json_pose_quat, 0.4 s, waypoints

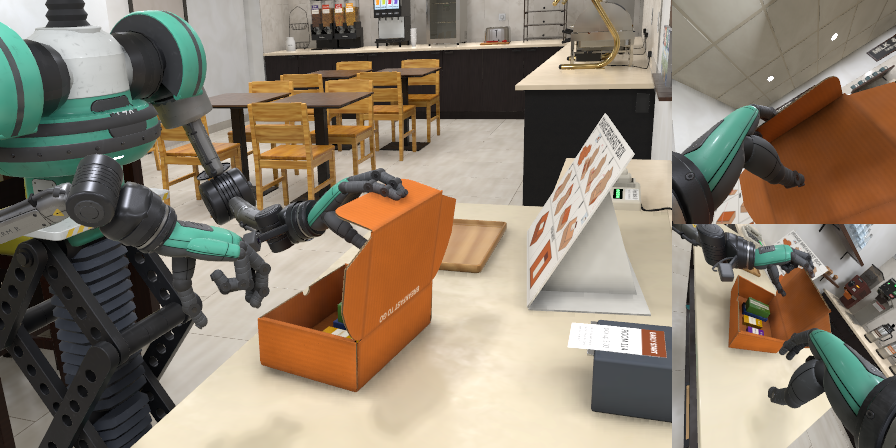R 448 -243 153, 9 15 -98, 57 80 17, 55, tips 15 12 124, 24 82 126, 6 82 125, -10 40 66, -22 39 59. L 563 7 196, 94 -12 -32, -31 4 -95, 86, tips 15 3 125, 24 -97 125, 7 -98 125, -10 -40 66, -21 -39 60. Base. Camera 943 -921 495, -43 86 -28, 90 43 -5
{"right": {"position": [0.448, -0.243, 0.153], "rotation": [0.022, 0.301, 0.950, 0.084], "gripper": 0.055, "thumb": [0.015, 0.012, 0.124], "index": [0.024, 0.082, 0.126], "middle": [0.006, 0.082, 0.125], "ring": [-0.010, 0.040, 0.066], "little": [-0.022, 0.039, 0.059]}, "left": {"position": [0.563, 0.007, 0.196], "rotation": [0.386, -0.534, 0.610, -0.439], "gripper": 0.086, "thumb": [0.015, 0.003, 0.125], "index": [0.024, -0.097, 0.125], "middle": [0.007, -0.098, 0.125], "ring": [-0.010, -0.040, 0.066], "little": [-0.021, -0.039, 0.060]}, "base": [0.000, 0.000, 0.000]}

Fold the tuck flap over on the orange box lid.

{"right": {"position": [0.447, -0.242, 0.153], "middle": [0.006, 0.081, 0.125], "ring": [-0.010, 0.040, 0.065], "little": [-0.021, 0.039, 0.058]}, "left": {"position": [0.556, 0.009, 0.180], "rotation": [0.376, -0.544, 0.619, -0.422], "gripper": 0.074, "index": [0.024, -0.093, 0.126], "middle": [0.006, -0.096, 0.125], "little": [-0.022, -0.039, 0.059]}, "base": [0.000, 0.000, 0.001]}
